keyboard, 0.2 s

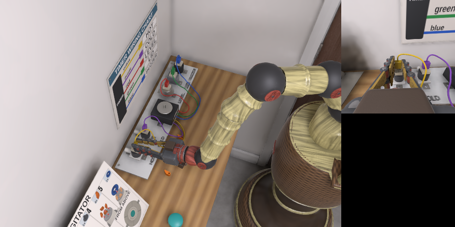R -122 1279 740, -90 26 35, 37 0 93, 21. Camera 1385, 0 82 57, 100 0 0

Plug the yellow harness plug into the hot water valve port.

> a1 f1 w1 x21
